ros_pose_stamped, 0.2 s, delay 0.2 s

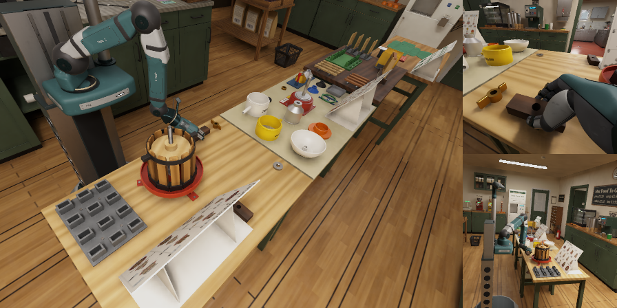R 404 339 801, 0 63 -78, 100 1 0, 34, tips 15 22 124, 22 70 125, 4 71 125. Base. Camera 1031 -295 1585, -38 59 -71, 75 65 13
pose: {position: {x: 0.4038, y: 0.3385, z: 0.8010}, orientation: {x: -0.664, y: -0.669, z: -0.236, w: 0.236}}
gripper: {position: 0.0342}
thumb: {thumb_x: 0.0151, thumb_y: 0.0215, thumb_z: 0.1243}
index: {index_x: 0.0217, index_y: 0.0702, index_z: 0.1253}
middle: {middle_x: 0.0044, middle_y: 0.0711, middle_z: 0.1249}
base: {forward: 0.0000, left: 0.0000, turn_left: 0.000}

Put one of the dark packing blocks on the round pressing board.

pose: {position: {x: 0.4037, y: 0.3387, z: 0.8259}, orientation: {x: -0.663, y: -0.670, z: -0.235, w: 0.237}}
gripper: {position: 0.0194}
thumb: {thumb_x: 0.0181, thumb_y: 0.0501, thumb_z: 0.1161}
index: {index_x: 0.0209, index_y: 0.0516, index_z: 0.1202}
middle: {middle_x: 0.0048, middle_y: 0.0614, middle_z: 0.1220}
